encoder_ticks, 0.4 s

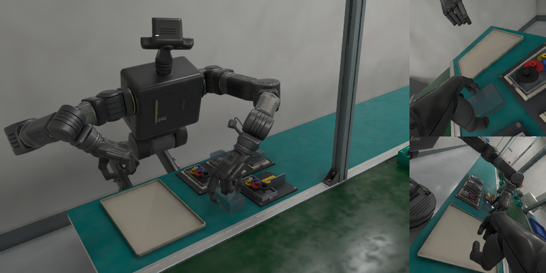R joints 114 72 -74 92 124 -90 -54, 499 -345 121, 0 0 -100, 17 98 0, 7, tips 18 31 107, 18 63 108, 6 43 74, -10 40 66, -21 39 60. L joints 112 5 -89 54 118 -67 -48, 628 -88 31, 0 0 -100, 3 100 0, 60, tips 15 -9 124, 23 -84 125, 6 -85 125, -10 -40 66, -21 -39 60. Torso joints 90. Base. Camera 1400 -604 661, -78 46 -43, 54 84 -7
3347,2866,1209,3090,3454,1023,1438,7,18,31,107,18,63,108,6,43,74,-10,40,66,-21,39,60,3325,2105,1039,2662,3390,1291,1506,60,15,-9,124,23,-84,125,6,-85,125,-10,-40,66,-21,-39,60,90,0,0,2048

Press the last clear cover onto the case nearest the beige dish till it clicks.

3347,2866,1209,3090,3454,1023,1438,6,18,31,107,17,62,108,6,43,74,-10,40,65,-21,39,60,3325,2107,1039,2664,3390,1292,1506,49,15,-15,124,23,-79,125,6,-80,125,-10,-40,66,-21,-39,60,90,0,0,2048
